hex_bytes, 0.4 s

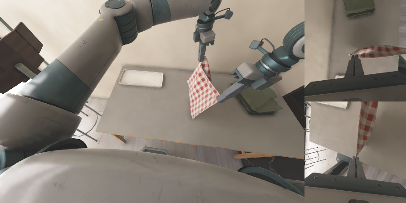R 300 373 243, -25 97 -1, 97 25 3, 2. L 283 374 524, 29 96 2, 8 0 -100, 2. Base. Head 8 58. Camera 696, 0 85 53, 100 0 0

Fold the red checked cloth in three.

800800800800800800FF2800800800800800800FE3800800800800800
